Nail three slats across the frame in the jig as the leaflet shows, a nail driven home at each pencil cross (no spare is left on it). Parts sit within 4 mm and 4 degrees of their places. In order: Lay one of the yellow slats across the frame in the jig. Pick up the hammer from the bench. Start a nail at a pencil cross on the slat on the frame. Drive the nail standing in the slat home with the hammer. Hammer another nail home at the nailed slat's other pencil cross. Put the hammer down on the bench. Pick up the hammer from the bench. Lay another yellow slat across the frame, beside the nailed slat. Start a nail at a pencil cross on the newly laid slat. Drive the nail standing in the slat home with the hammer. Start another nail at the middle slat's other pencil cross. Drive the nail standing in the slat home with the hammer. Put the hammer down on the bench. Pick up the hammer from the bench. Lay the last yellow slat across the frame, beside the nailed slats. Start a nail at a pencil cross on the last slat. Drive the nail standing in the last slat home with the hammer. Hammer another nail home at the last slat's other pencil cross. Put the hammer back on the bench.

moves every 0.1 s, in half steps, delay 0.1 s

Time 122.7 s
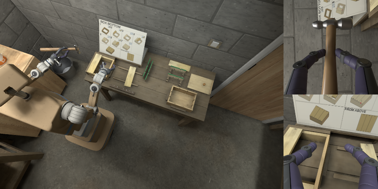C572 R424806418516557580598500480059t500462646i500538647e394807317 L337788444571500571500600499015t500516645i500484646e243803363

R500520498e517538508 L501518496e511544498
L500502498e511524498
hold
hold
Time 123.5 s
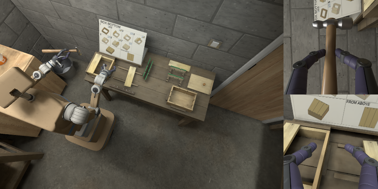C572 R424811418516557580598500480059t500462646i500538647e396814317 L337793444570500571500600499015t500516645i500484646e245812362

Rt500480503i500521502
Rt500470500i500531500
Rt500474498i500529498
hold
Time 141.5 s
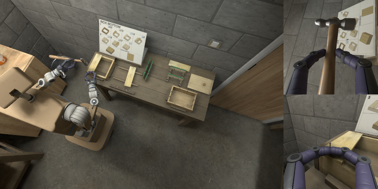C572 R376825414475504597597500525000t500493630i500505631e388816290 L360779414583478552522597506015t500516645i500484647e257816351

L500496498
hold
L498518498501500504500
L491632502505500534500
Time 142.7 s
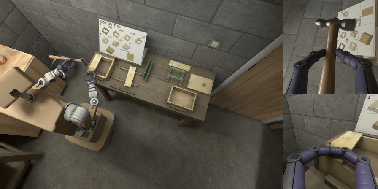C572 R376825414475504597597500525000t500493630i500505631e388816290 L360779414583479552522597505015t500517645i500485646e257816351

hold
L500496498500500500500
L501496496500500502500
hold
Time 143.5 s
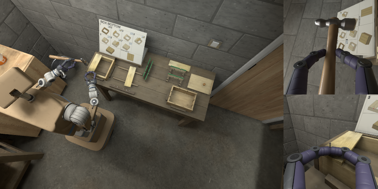C572 R376825414475504597597500525000t500493630i500505631e388816290 L360779414583480552520598505015t500517645i500485646e257816351

L490552498501500513500
L512324492495500458500
L514322493495500458500
L506428493
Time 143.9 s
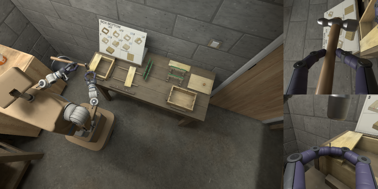C572 R376825414475504597597500525000t500493630i500505631e388816290 L359788414584486552513599506015t500517645i500485646e254816350

L499488496499500496500
L498494498
hold
hold
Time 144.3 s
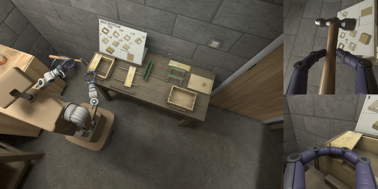C572 R376825414475504597597500525000t500493630i500505631e388816290 L360779414583480552520598504015t500517645i500485646e257817351

R500500498 L500496498498500500500
L498496498496500499500
hold
hold
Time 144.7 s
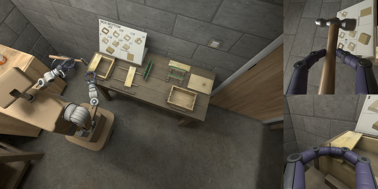C572 R376825414475503597597500525000t500493630i500505631e388816290 L360779414583481552520598503015t500517645i500485646e258817351

hold
L491632504503500531500
L484724507506500555500
L492548498502500511500i500536478e481498502
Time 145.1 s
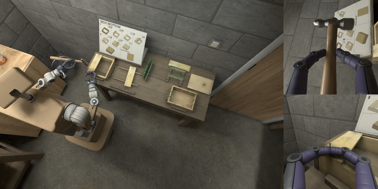C572 R376825414475503597597500525000t500493630i500505631e388816291 L359790414585489552511599504015t500517646i500486645e254816350

L512328492495500458500i500538476
L514318491495500458500
L506430493498500483500
L498490498
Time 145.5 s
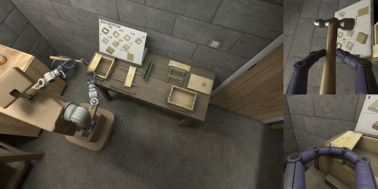C572 R376825414475503597597500525000t500493630i500505631e388817291 L360780414583482552520598503015t500517645i500485646e257817351

hold
hold
hold
Rt500502499i500495497
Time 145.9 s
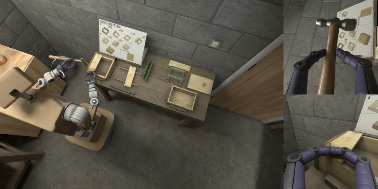C572 R376825414475503597597500525000t500493630i500505631e388817290 L359779414583481552521598502015t500517645i500485646e257817351

Rt500501500i500498499
Rt500499500i500501500
Rt500496500i500503500
Rt500494500i500506500
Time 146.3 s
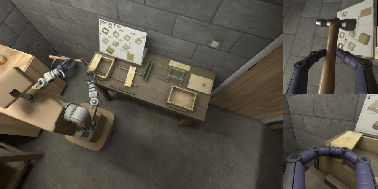C572 R376825414475503597597500525000t500493630i500505631e388817290 L359779414583481552521598503015t500517645i500485646e257817351

Rt500492500i500511500
Ri500509500
Rt500497500i500506500
hold
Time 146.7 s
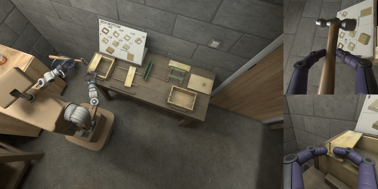C572 R376826414475504597597500525012t500485630i500513631e388817290 L360779414583481552521598503015t500517645i500485646e257817351

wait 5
R498496498
hold
hold
hold
R504496484
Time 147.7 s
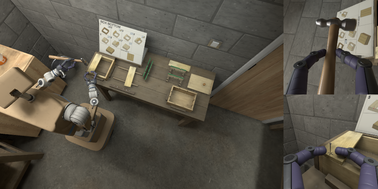C572 R376826414475504597597500525015t500484630i500516631e388817290 L359779414583481552521598503015t500517645i500485646e257817351

R509492469500498500500
R517484463496492499500
R523476462491484496500
R531468462485476493500
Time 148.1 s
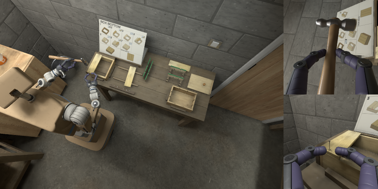C572 R378823408471506595596500529015t500484630i500516631e391816286 L359779413583481552521598503015t500517645i500485646e257817351

R536464461483472492500
R538462461481470492500
R535464465481472492500
R522478476489482495500
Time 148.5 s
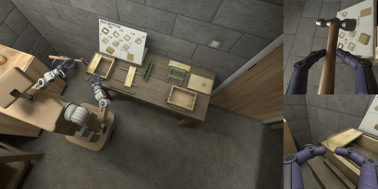C572 R385817399453520586588499548015t500484630i500516631e412816285 L360779414583481552521598503015t500517645i500485646e257817351

hold
R498494498500498500500
hold
hold
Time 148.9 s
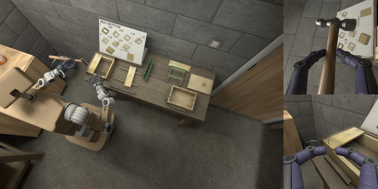C572 R387815397449524583585500552015t500484630i500516631e421814287 L360779413583481552521598503015t500517645i500485646e257817351

hold
hold
L473516520495502485500
L452534540492504473500
L460528530494502480500
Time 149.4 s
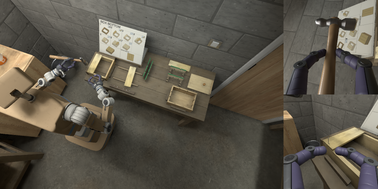C572 R388815397449524583585500553015t500484630i500516631e422814287 L356782417582477552527596500015t500517645i500485646e255816351

hold
hold
hold
hold
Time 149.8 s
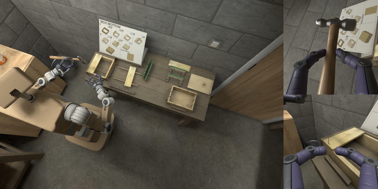C572 R387815397449524583585500553015t500484630i500516631e422814287 L353784419581473552532595498015t500517645i500485646e251815351

hold
L499518494501500504500
L509624469503500530500
L514696450505500548500
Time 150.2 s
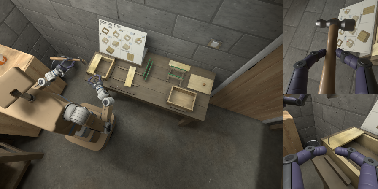C572 R387815397449524583585500553015t500484630i500516631e422814287 L353789418582476552529596499015t500517645i500485646e250815351

L502540484500500510500
L490334537495500460500
L489334540497502460500
L494454509499502487500
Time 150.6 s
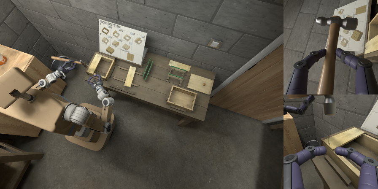C572 R387815397449524583585500553015t500484630i500516631e422814287 L353787419582475552530595499015t500517645i500485646e250815349

L505616468502500527500i500537478
L513696445505498548500
L501540486502500511500
L489334539497500460500i500539476
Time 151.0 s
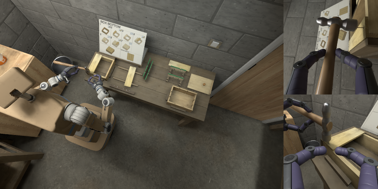C572 R387815397449524583585500553015t500484630i500516631e422814287 L355806414585487552515599500015t500517646i500485646e248815346

L489330540497500458500
L494454507499500487500
L505612468502500527500
L512696447505500548500e473494467
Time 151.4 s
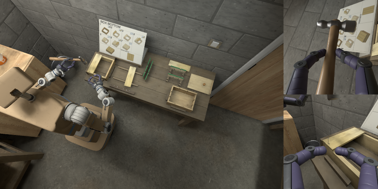C572 R387815398449524583585500553015t500484630i500516631e422814287 L353789419582476552529596499015t500517645i500485647e251816350

L501544486502500511500e490496498
L487336538497500460500
L489330540497500460500
L496454507499502487500
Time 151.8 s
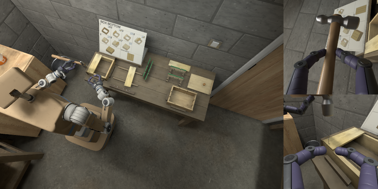C572 R387815397449524583585500553015t500484630i500516631e421813287 L353787419582475552530596499015t500517645i500485647e250815350

L505614468502500527500
L510696447505500548500
L502542484502500511500
L489334539497500458500
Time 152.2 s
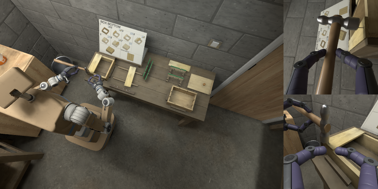C572 R387815397449524583585500553015t500484630i500516631e421813287 L355811413585491551511599499016t500518645i500485647e248815346

L489330540495500458500
L493432513
hold
hold
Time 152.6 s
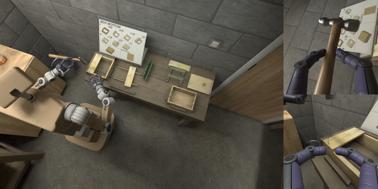C572 R387815398449524583585500553015t500484630i500516631e421813287 L353785419581474552532595498016t500517645i500485647e251815351

hold
hold
L500496500500500498500
hold
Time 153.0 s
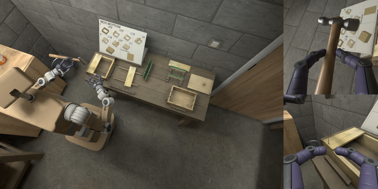C572 R387815397449524583585500553015t500484630i500516631e421813287 L353785419581474552532595498016t500517645i500485647e251815351

L500496500497502493500
L499498504495502487500
L499498506493502486500
L499498504496500491500
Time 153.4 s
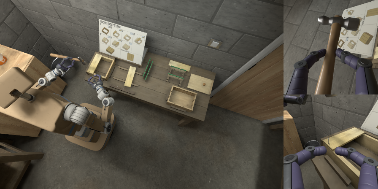C572 R387815397449524583585500553015t500484630i500516631e421813287 L353785420580470552538592495016t500517645i500485647e252816351

L504564484501500513500
L511688451506500546500
L507638461
L494410517499500479500
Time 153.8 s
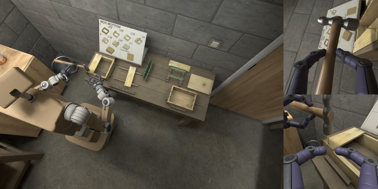C572 R387815397449524583585500553015t500484630i500516631e421813287 L355810414584485552520598496016t500517645i500485647e250815347

L490316545494500455500
L492382527497500470500
L501534488501500506500
L509684451506500545500
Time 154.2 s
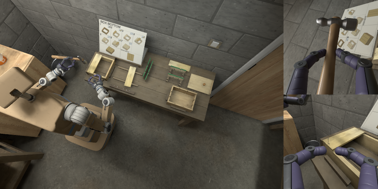C572 R387815398449524583585500553015t500484630i500516631e421813287 L353786420580470552538592495015t500517645i500485647e253816350

L505638460
L492422517498500481500e505502522
L489312547494500454500e523504542
L494380527495502470500i500539474
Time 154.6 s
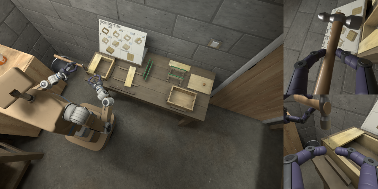C572 R387815397449524583585500553015t500484630i500516631e421814287 L354793419581474552533594496016t500517645i500484647e250816348

L501538488500500508500
L509684451508500545500
L505636460506500534500
L494416515499500479500
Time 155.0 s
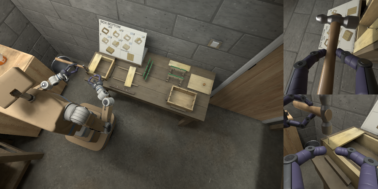C572 R387815397449524583585500553015t500484630i500516631e421814287 L355810414585485551519598497016t500518645i500485646e249815347

L492314545494500455500
L492378527495500470500
L499534487501500506500i500537477
L509684451508500545500
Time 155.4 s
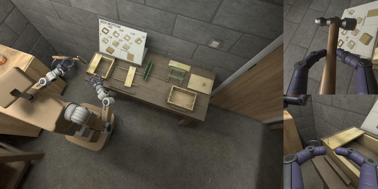C572 R387815398449524583585500553015t500484630i500516631e422814287 L353787420580471552537593495015t500518646i500486646e253816350

L505634462505500534500
L494414519497500479500
L490314545494500454500
L492388525496500472500i500539475
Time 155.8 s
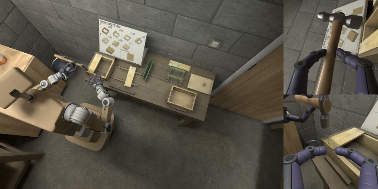C572 R387815397449524583585500553015t500484630i500516631e422814287 L354793419581474552533594496016t500518645i500485646e250816347

L501536488500500508500
L509684451506500545500
L505638460
L494420517499500479500
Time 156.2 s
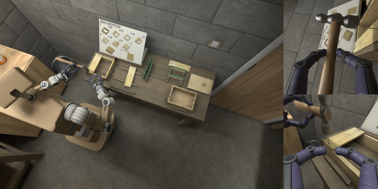C572 R387815397449524583585500553015t500484630i500516631e421814287 L355810414584486552519598496016t500518646i500486646e250816346

L489312547494500454500e525502543
L492378527495502470500
L501532488501500506500
L509682451508498545500
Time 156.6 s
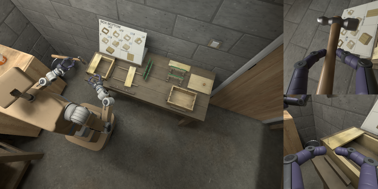C572 R387815398449524583585500553015t500484630i500516631e421813287 L353787420580471552537593494016t500518645i500485646e252816351

L505636460506500534500
L494422515498502481500
L491310547494500454500
L492382527495500470500
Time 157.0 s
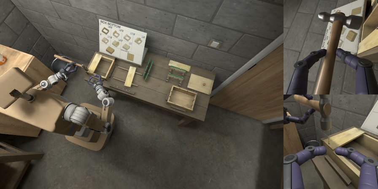C572 R387815397449524583585500553015t500484630i500516631e421814287 L354793419582475552532595496016t500518645i500485647e250816348

L499532487501500506500
L509682451506500545500
L505638460505500534500
L494422517499500479500
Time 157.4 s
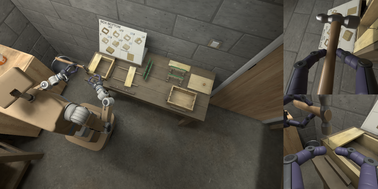C572 R387815397449524583585500553015t500484630i500516631e421813287 L355810414585486552519598496016t500518646i500486646e250815347

L489312547494500454500
L492380527497500470500
L501534488500500508500
L509684451506500545500
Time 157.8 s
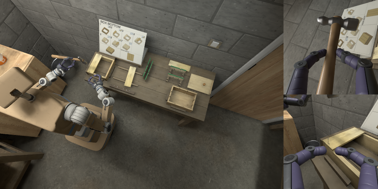C572 R387815398449524583585500553015t500484630i500516631e421813287 L353787420580471552537593495016t500518645i500486646e253816350

L505634462
L494418517499500479500
L489310547494500454500e523502542
L492384525495502470500e514500528
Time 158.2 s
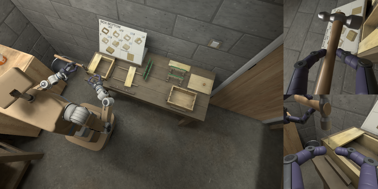C572 R387815397449524583585500553015t500484630i500516631e421814287 L354794419581475552532595496016t500518645i500485646e251816347

L495464503498500489500
hold
L498494498
hold
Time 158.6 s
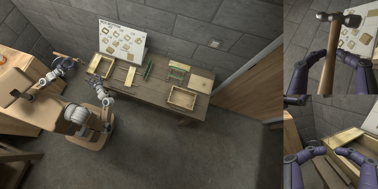C572 R387815397449524583585500553015t500484630i500516631e421813287 L353786420580470552538592494016t500518646i500486646e252816350

L500496500
hold
hold
L498496498
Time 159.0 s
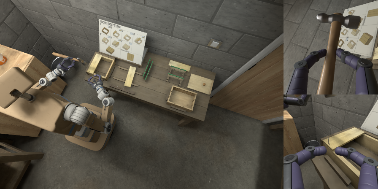C572 R387815397449524583585500553015t500484630i500516631e421813287 L353786420580470552538592495016t500518646i500486646e252816350

hold
hold
L502492509493502505500
L504488517486502507500
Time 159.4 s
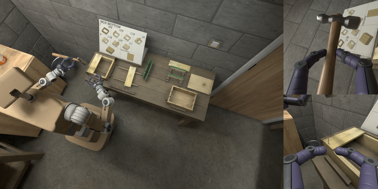C572 R387815397449524583585500553015t500484630i500516631e421813287 L353786420580471552538592494016t500518646i500486646e252816350

L503488513489502504500
L500514498497500505500
L503622468507500530500
L506696446512500548500
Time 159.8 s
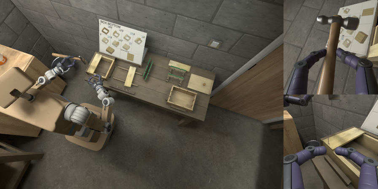C572 R387815397449524583585500553015t500484630i500516631e421813287 L354790422582480553530595489016t500518645i500486646e252815353

L499534485502500509500
L495340538490500461500
L495336540490502461500i500536477
L496452507497502487500
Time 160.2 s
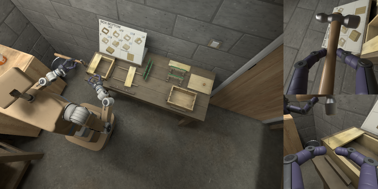C572 R387815397449524583585500553015t500484630i500516631e421813287 L354788422582478553532594489015t500518646i500486646e252815351

L501614467506500528500
L504694446514498548500
L499542485504500509500
L495334540491500459500
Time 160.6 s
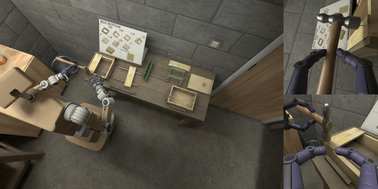C572 R387815397449524583585500553015t500484630i500516631e421813287 L355811416585492552514599492015t500518646i500486646e249815347

L495330542489500460500
L496450509496500489500
L501614467508500527500
L504694446514500546500e468498462
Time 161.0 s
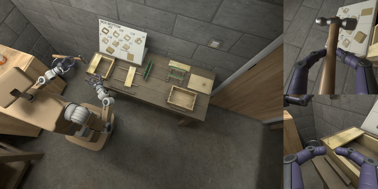C572 R387815398449524583585500553015t500484630i500516631e421813287 L354790422582480553530595489015t500518646i500486646e253816352

L499540485502500509500e490498498
L493336539490500461500i500538476e524502540
L495328542490500461500
L498452508497500487500
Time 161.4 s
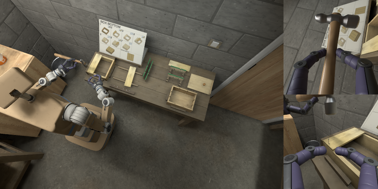C572 R387815397449524583585500553015t500484630i500516631e422813287 L354788422582479553532594489015t500517646i500485646e251815351

L501614467506500526500
L504694446514500548500
L499542485504500509500
L495336540491500459500
